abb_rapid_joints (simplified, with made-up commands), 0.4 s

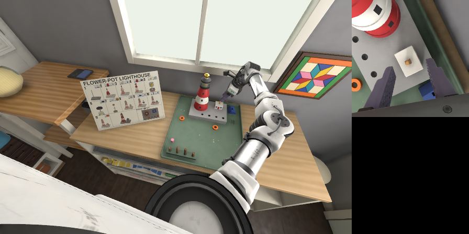R joints 35 84 -87 48 -78 81 -70, 925 -59 128, 6 33 -94, 99 -17 0, 47. Torso joints 671. Base. Camera 242 24 696, 60 20 -78, 32 -95 0
MoveAbsJ [35.1,83.9,-87.1,47.9,-78.4,80.8,-69.6], v10, fine, tool0;
g_MoveTo 47.0;
Set_torso [670.6];
Set_base [0.0,0.0,0.0];

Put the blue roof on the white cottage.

MoveAbsJ [40.1,84.6,-88.4,56.0,-80.9,74.8,-49.5], v100, fine, tool0;
